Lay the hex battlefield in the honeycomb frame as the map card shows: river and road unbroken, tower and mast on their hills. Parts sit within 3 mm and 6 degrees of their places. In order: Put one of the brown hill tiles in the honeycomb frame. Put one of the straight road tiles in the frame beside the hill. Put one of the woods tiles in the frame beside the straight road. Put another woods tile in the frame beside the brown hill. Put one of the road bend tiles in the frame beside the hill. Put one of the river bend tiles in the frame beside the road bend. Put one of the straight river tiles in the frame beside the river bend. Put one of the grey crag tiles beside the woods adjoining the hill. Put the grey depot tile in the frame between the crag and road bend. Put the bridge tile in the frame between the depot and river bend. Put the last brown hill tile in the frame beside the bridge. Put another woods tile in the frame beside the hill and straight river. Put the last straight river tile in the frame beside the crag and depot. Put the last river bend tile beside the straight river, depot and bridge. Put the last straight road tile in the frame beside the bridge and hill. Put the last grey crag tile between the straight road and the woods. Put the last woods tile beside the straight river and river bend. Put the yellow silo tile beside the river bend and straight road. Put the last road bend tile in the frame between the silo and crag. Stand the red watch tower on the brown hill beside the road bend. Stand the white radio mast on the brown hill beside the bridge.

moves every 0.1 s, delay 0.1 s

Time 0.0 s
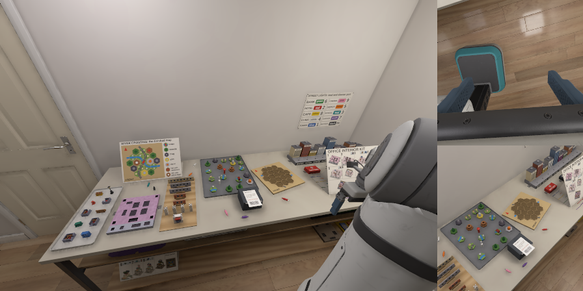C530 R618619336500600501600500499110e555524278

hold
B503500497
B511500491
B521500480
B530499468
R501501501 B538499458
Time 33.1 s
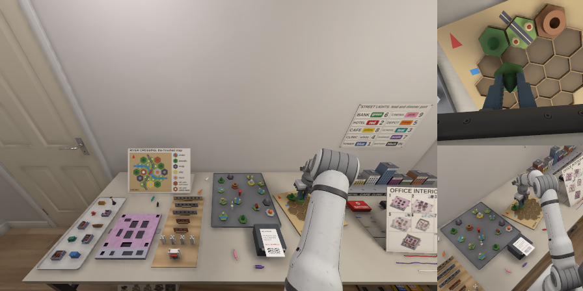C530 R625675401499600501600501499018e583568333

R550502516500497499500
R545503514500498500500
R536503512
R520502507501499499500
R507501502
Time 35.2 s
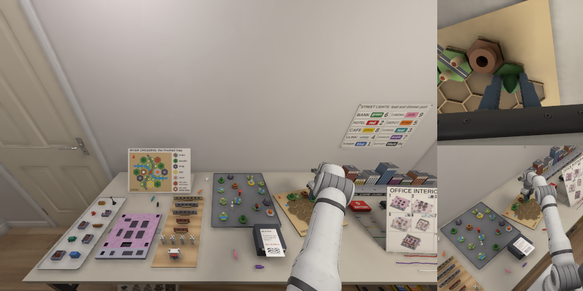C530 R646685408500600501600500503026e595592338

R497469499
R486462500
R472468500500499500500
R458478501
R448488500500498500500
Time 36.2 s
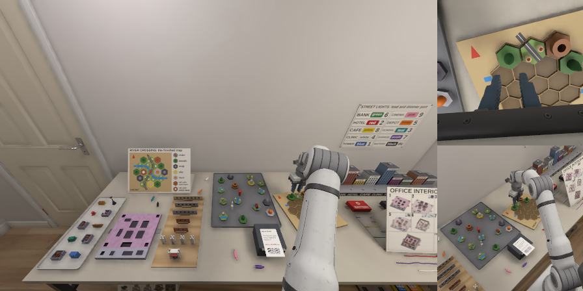C530 R609669408500600501600500508026e572562335

R445500500500497501500
R445500500500497501500
R444499500500497500500
R444499500500497500500
R444499500500497500500
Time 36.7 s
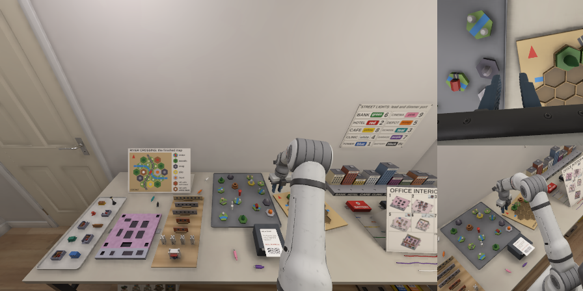C530 R579669407500600501599500513026e557555335

R445500500500497501500
R445500500500497501500
R444500500500497501500
R444500500500497500500
R444500500500497500500
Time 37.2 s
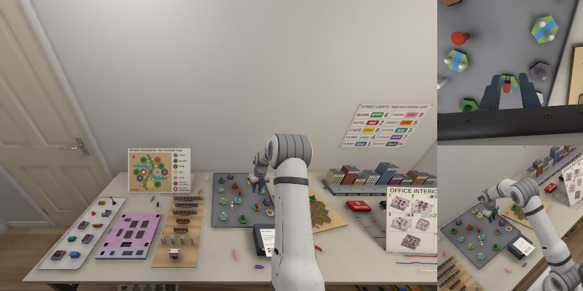C530 R550669407500600501598500519026e542552334

R445501500500497500500
R445503500500497501500
R445507500500497501500
R446512500
R449518499500498500500
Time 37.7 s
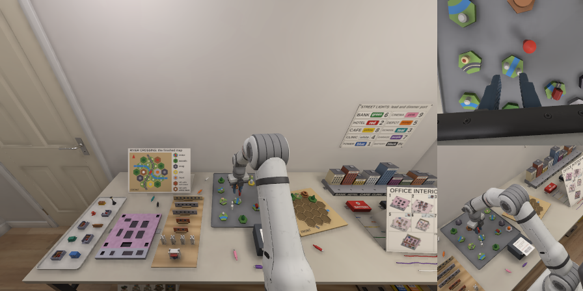C530 R520671407500600501597500524026e528554336

R459523499
R471524500
R485516500500499501500
R495506500
hold
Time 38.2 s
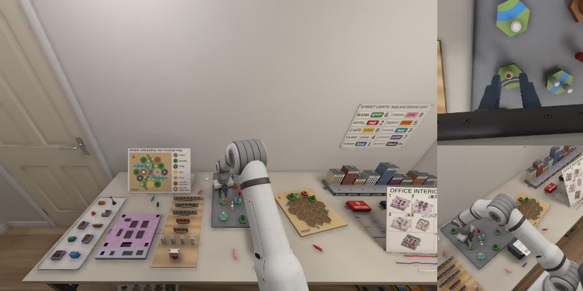C530 R504681407500600501597500526026e520560339

hold
R500507500
R500514500
R500514500
R500509500
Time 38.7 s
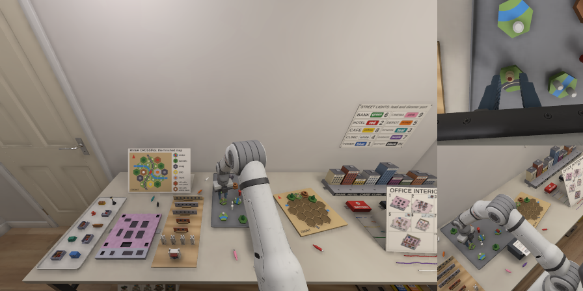C530 R504685407499600501597501526026e520563341

R500505499
R500503499
hold
R500500500
R500500500500500500473
hold
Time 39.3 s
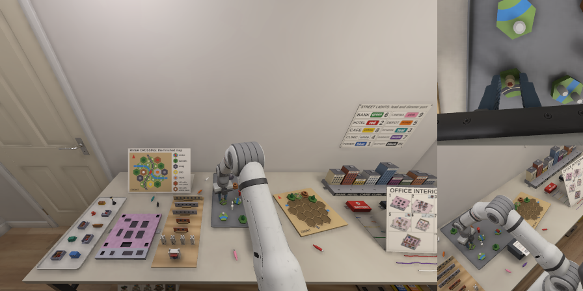C530 R504687407499600501597501526026e520563342

hold
hold
hold
hold
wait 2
R502485500500501500500
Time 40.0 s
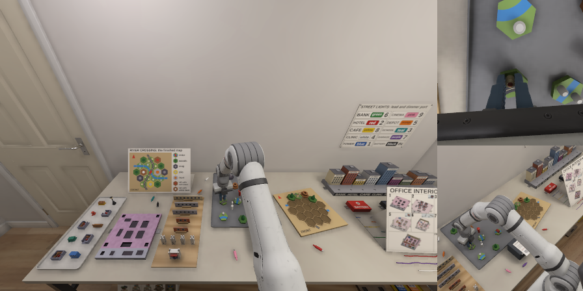C530 R504687407499600501597501526012e520563342

R507470500500504500500
R519462499500509500500
R533465499500513500500
R545475500500516500500
R551485499499518500500
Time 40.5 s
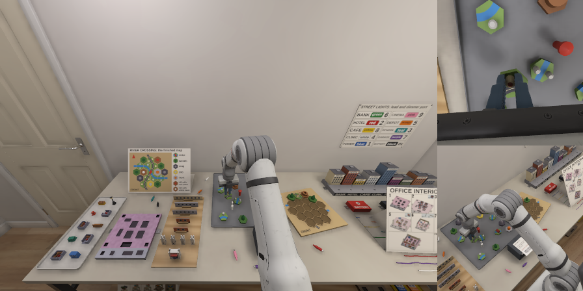C530 R517671407499600501600501508012e527554335

R554494499499519499500
R555498499500521499500
R555499499500522499500
R554499499500523500500
R554500499500524500500
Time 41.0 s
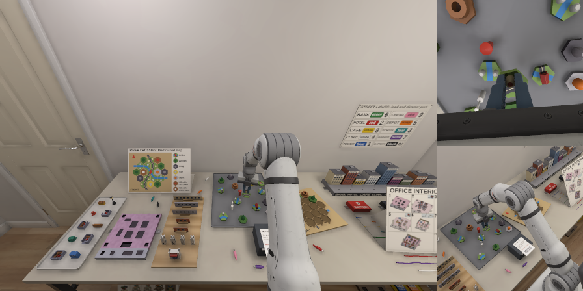C530 R546669407499600501595501470012e542552334

R555500499500524500500
R555500499500525499500
R554500499500525499500
R554501499500525500500
R555500499500525500500
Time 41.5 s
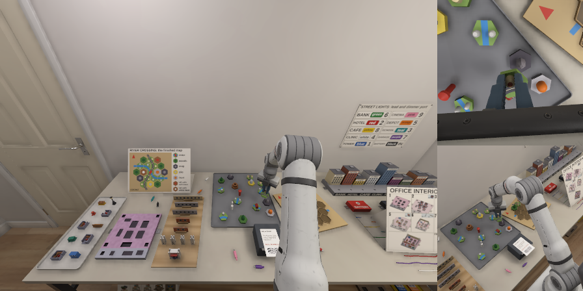C530 R574670406499600501572501431012e557555334

R555500499500524500500
R554500499500523499500
R554500499500523499500
R555500499500522500500
R555500499500521500500
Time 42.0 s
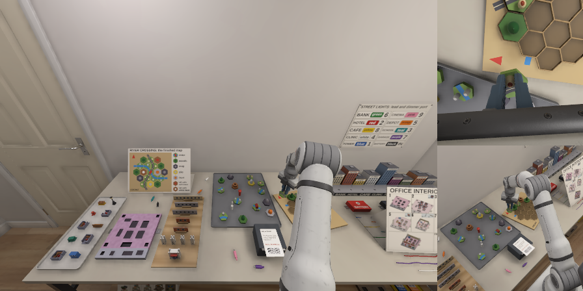C530 R603670406499600501537501407012e571561334

R555501499500519500500
R554501499500518499500
R553502499500516499500
R547503499500512500500
R538503499500508500500
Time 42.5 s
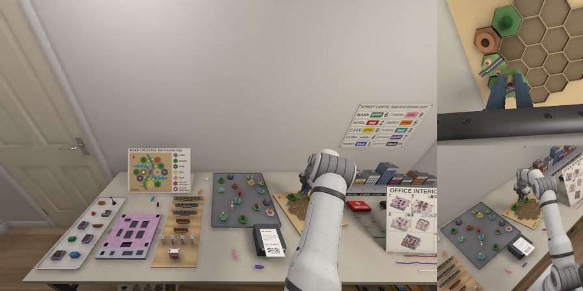C530 R631671406499600501507501400012e586573335

R522502500
R508501500
hold
hold
R500513500
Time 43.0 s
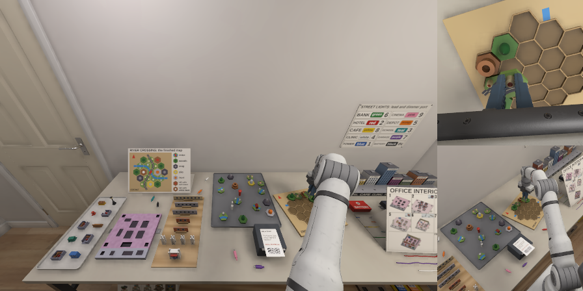C530 R637671406500600501504501400012e589577335

R499525500500500499500
R499529500
R500523500
R500517499
R500511500
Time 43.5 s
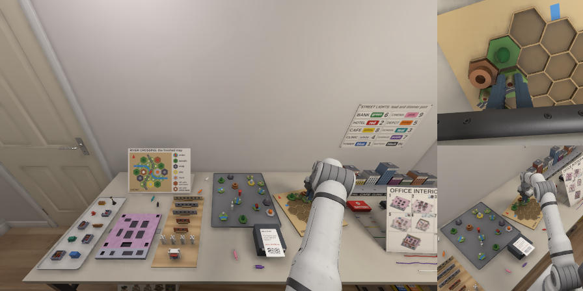C530 R637683406500600500504500400012e590582337

R500506500
R500502500501500500510
R500501500500500500509
R500501500500500500500
hold
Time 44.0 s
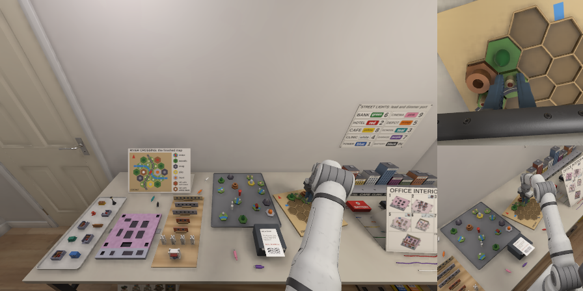C530 R637685406500600501504501400021e590583337

hold
hold
hold
R500485500
R498470499500499500505
R490461498500498500500
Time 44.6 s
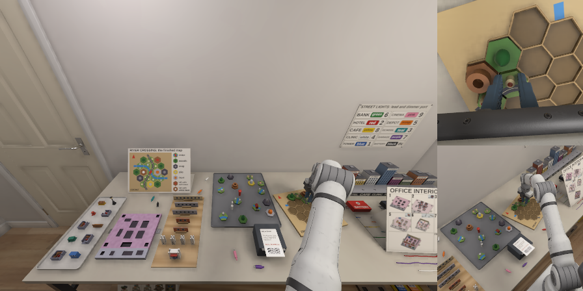C530 R637681406500600501504501400021e589580336

R478462496500496500500
R464472494500493500500
R453484491500490500500
R447494490499487500500
R446497491499486500500
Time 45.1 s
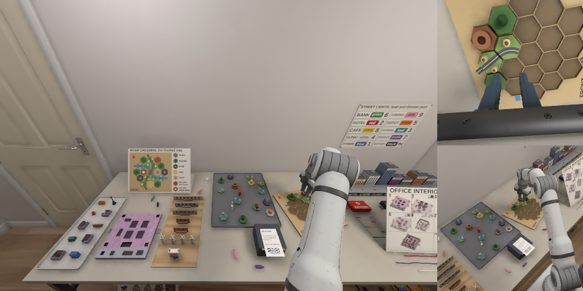C530 R620667403501600501517501401026e578562332

R447499490500485501500
R447499490500484501500
R447500490500483501500
R446500491499482500500
R447500490499482500500
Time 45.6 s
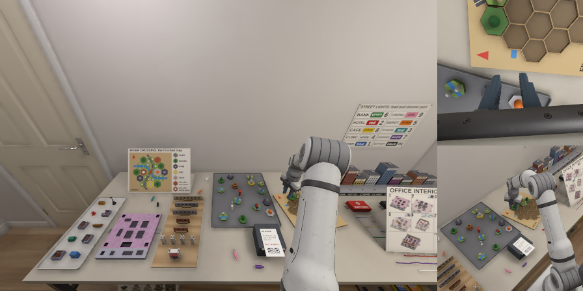C530 R592667397500600501544501410026e563551328

R447499491500481501500
R447499490500481501500
R446500490500481500500
R446500490500481500500
R447499491500481501500
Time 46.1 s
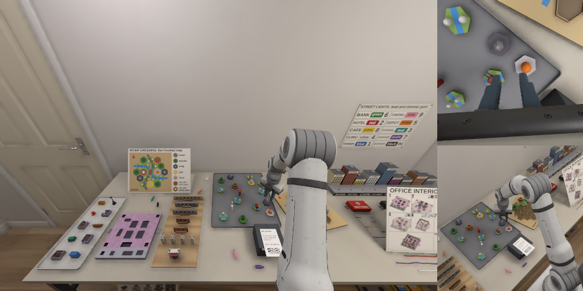C530 R563667392501600501572500431026e549544325

R447499491500482501500
R447500491500482500500
R447501490499482500500
R447503490499483501500
R447506491500485501500
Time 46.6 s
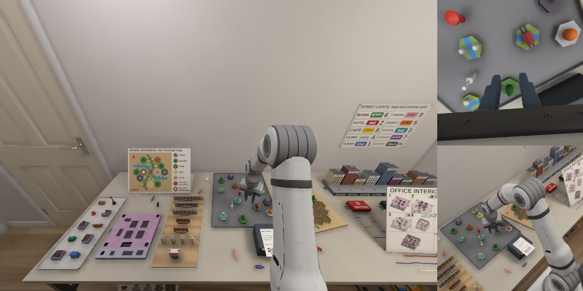C530 R535667387500600501591500459026e535541323

R448510490500486500500
R450516491500486500500
R455522492500488501500
R465528493500491501500
R476528495500494501500
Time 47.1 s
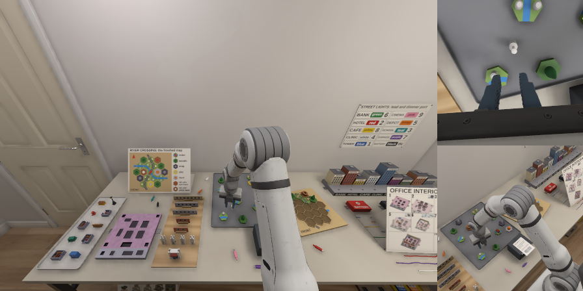C530 R510676382500600501598500482026e522546326

R487518497
hold
R500499500500500500500
hold
hold
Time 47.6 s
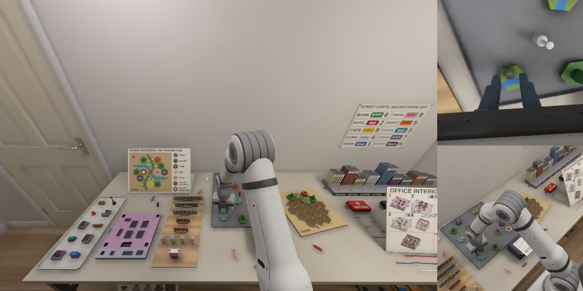C530 R505682381500600501599500486026e520548328

R500506500
R500511500
R500512500
R500509500
R500505500
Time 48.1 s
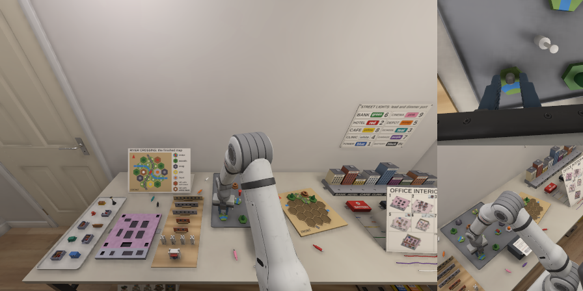C530 R505686381500600501599500486026e519551331

R500503500
hold
hold
R500499499500500500473
hold
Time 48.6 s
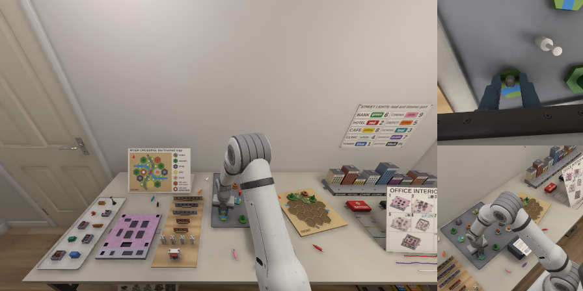C530 R505687381500600501599500486026e519551331

R500500500
hold
hold
hold
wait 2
R500485500
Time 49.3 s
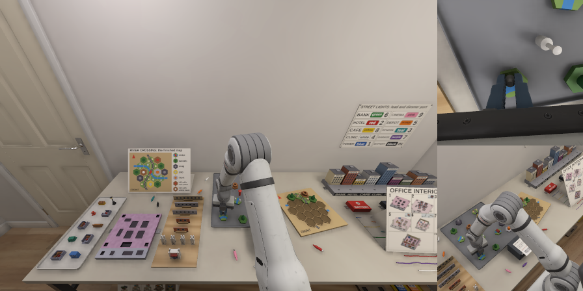C530 R505687381500600501599500486012e519551331

R502469501
R511457502500501500500
R523456504500502500500
R537466507500503500500
R548479509500504500500
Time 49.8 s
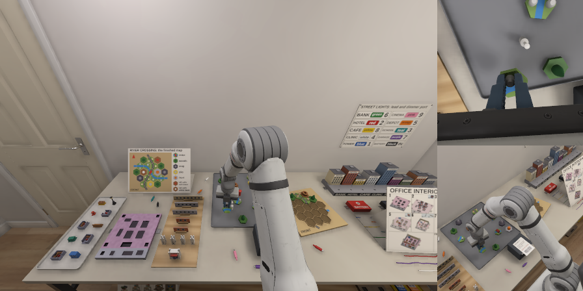C530 R514668383499600501599501483012e526541321

R554490511500504500500
R556496511500504500500
R556499511500505499500
R556500511500505499500
R555500511500505499500
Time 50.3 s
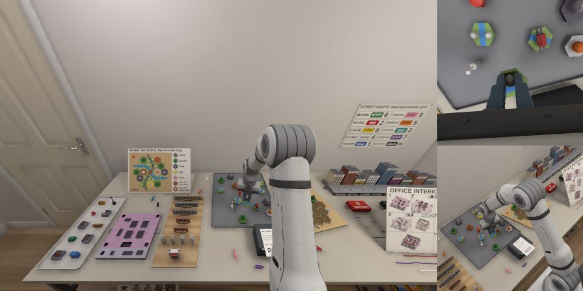C530 R543666389499600501597501475012e540542323

R555500510500505500500
R556500510500505500500
R556500511500506499500
R555500511500506499500
R555500510500505499500
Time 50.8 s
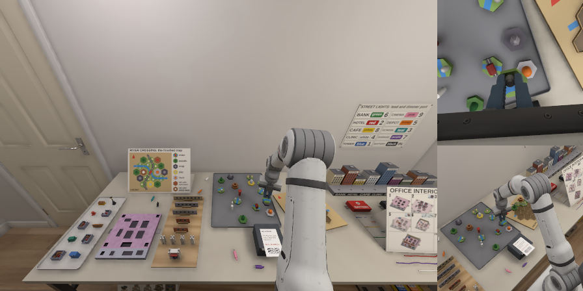C530 R572666395499600501594501465012e555547326

R556500511500505499500
R556500511500505500500
R555502511500505500500
R555503510501505499500
R555504510501504499500
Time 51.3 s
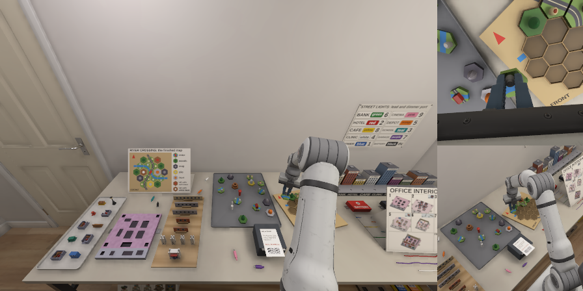C530 R602666401500600501590501457012e570556330

R553507510500503500500
R547511509500503500500
R537513507
R521508504
hold
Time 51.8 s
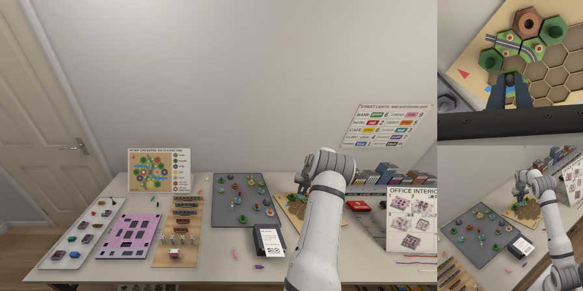C530 R623671405499600501589501454012e581568334

R500500500
hold
R500502500
R499513500
R499525500
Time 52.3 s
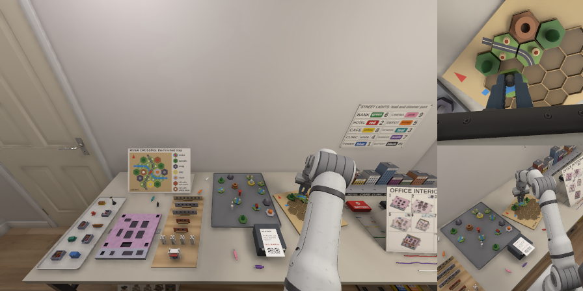C530 R623673405500600501589501454012e582569335

R500529500
R500524500500501499500
R500516500
R499510500
R500506500
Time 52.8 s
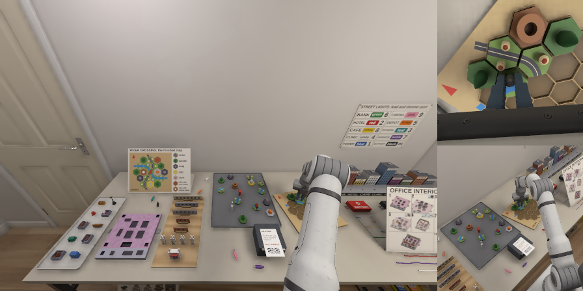C530 R623684405501600501588500453012e583575338

R500503500500500500510
R500502500500500500509
hold
hold
hold
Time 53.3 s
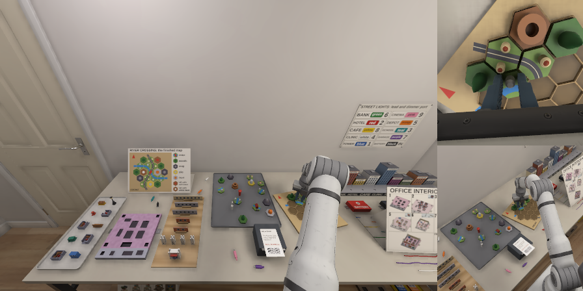C530 R623685405501600501588500453021e583576338

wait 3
R500484500
R498470500500500500531
R488462504
R475467509500502500500
R462477515500505500500
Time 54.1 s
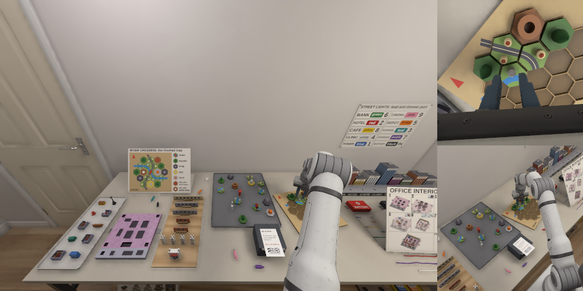C530 R620674407501600501588500453034e579568336

R454489517500507501500
R450496519500508501500
R449500520499509500500
R449503520500509500500
R450507519500509500500
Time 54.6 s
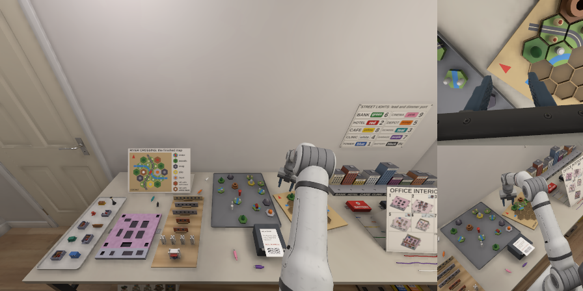C530 R595669416501600500581500441052e565565340

R451513518500508501500
R454518517500507501500
R463523514500506500500
R474525510
R487517505
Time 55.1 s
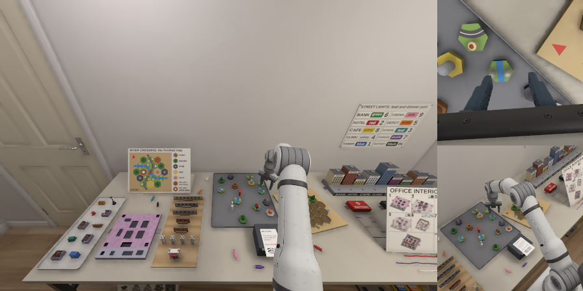C530 R572678424500600500572500431052e555572347

R496506502501501501500
hold
hold
R501507499
R501513499
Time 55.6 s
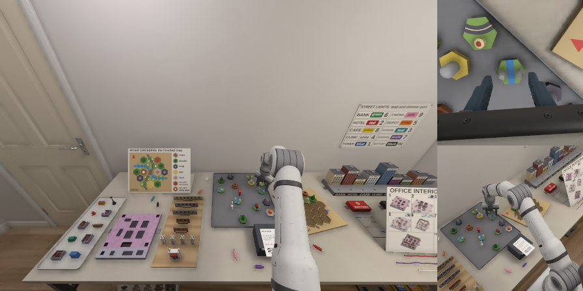C530 R570681425500600501572501430052e555573348

R501514499
R500510500
R500505500
R500502500
hold
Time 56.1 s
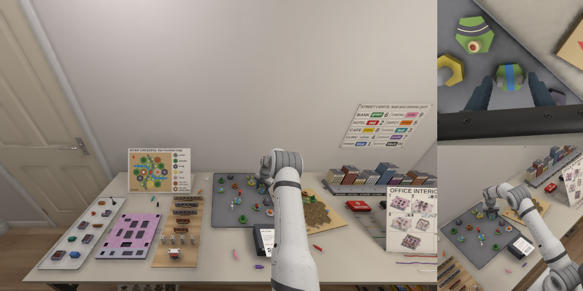C530 R570687425500600501572501430052e556576349

R500500500500500500460
R500500500500500500460
R500500499500500500460
R500500499500500500460
R500499500500500500460
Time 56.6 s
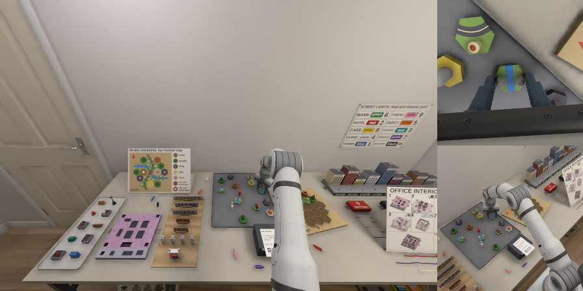C530 R570687425500600501572501430039e556576349

hold
R500500500
hold
hold
hold
R502486499500501500500
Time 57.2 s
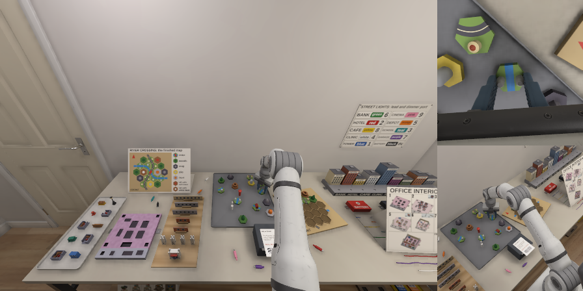C530 R570687425500600501572501430038e556576349

R505473497500503500500
R514464491500508500500
R524465484500513500500
R534473478500517500500
R539483474500519500500
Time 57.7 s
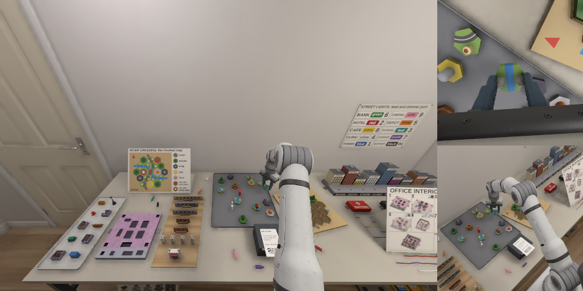C530 R580671419500600501558501419038e560565342

R542493473499519500500
R543497473499519500500
R544500473500519500500
R542501473500517500500
R537503476500512499500
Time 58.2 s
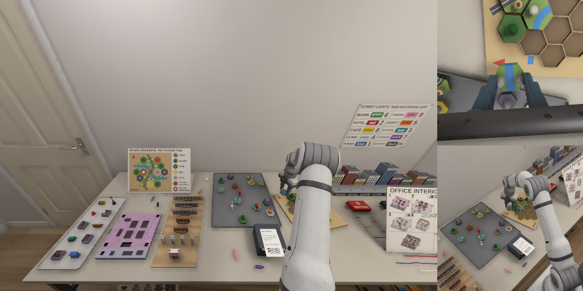C530 R602670405499600501528501404038e571560334

R530504481499507499500
R517503489499503500500
R506501496500501500500
hold
hold
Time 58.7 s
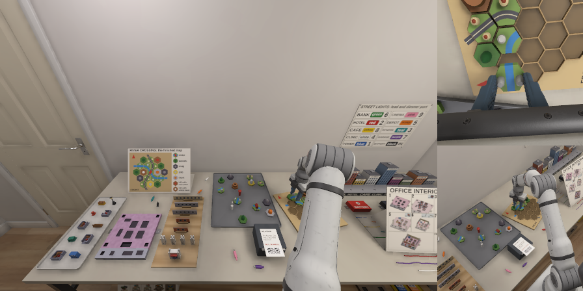C530 R611671400500600501521501402038e575560331

R500513500
R500526500
R500530500
R500524500
R500517499
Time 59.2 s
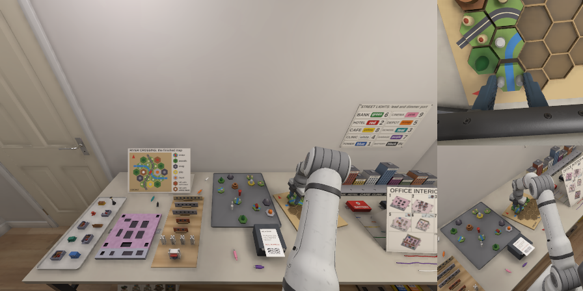C530 R611682400500600501521501402038e577566335

R500511500
R500506500
R500502500500500500510
R500501500500500500509
hold
